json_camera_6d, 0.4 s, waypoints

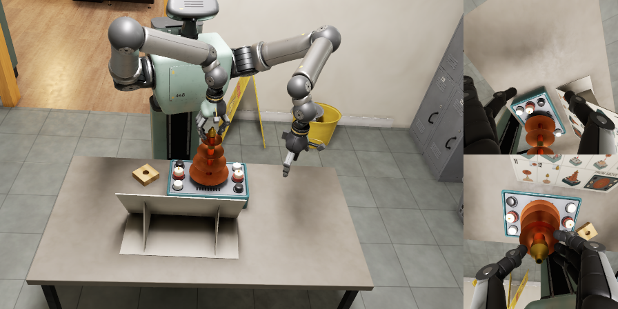R -74 -84 1534, -10 75 65, -97 7 -22, 44, tips 0 -32 145, 23 29 146, 0 30 147, -23 29 147. L 211 36 1475, -10 75 65, -46 55 -70, 80, tips 0 50 145, 23 -103 129, 0 -48 146, -23 -103 129. Base. Camera 1245, 9 -76 -65
{"right": {"position": [-0.074, -0.084, 1.534], "rotation": [0.208, 0.658, -0.724, -0.973, 0.066, -0.219], "gripper": 0.044, "thumb": [0.000, -0.032, 0.145], "index": [0.023, 0.029, 0.146], "middle": [0.000, 0.030, 0.147], "ring": [-0.023, 0.029, 0.147]}, "left": {"position": [0.211, 0.036, 1.475], "rotation": [0.885, 0.365, -0.290, -0.455, 0.546, -0.703], "gripper": 0.080, "thumb": [0.000, 0.050, 0.145], "index": [0.023, -0.103, 0.129], "middle": [0.000, -0.048, 0.146], "ring": [-0.023, -0.103, 0.129]}, "base": [0.000, 0.000, 0.000]}

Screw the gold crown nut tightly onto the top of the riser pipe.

{"right": {"position": [-0.073, -0.083, 1.533], "rotation": [0.866, 0.387, -0.318, -0.491, 0.534, -0.688], "gripper": 0.043, "thumb": [0.000, -0.032, 0.145], "index": [0.023, 0.029, 0.147], "middle": [0.000, 0.030, 0.146], "ring": [-0.023, 0.029, 0.147]}, "left": {"position": [0.211, 0.036, 1.475], "rotation": [0.885, 0.365, -0.289, -0.455, 0.546, -0.703], "gripper": 0.080, "thumb": [0.000, 0.049, 0.145], "index": [0.023, -0.103, 0.130], "middle": [0.000, -0.047, 0.147], "ring": [-0.023, -0.104, 0.129]}, "base": [0.000, 0.000, 0.000]}
